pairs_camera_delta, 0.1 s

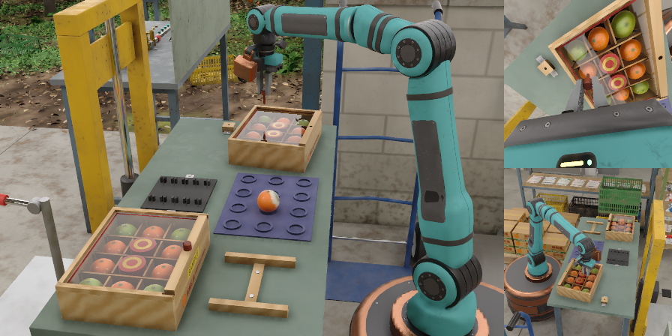R 39 -249 1785, 1 89 46, 86 23 -46, 17. Base. Camera 1570, -2 -89 -46

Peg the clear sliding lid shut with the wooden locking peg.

position x=+63 y=+19 z=-40 rotation rx=-0.2 ry=+0.1 rz=-0.2 grip=-17 | base forward=+0 left=+0 turn_left=+0.0
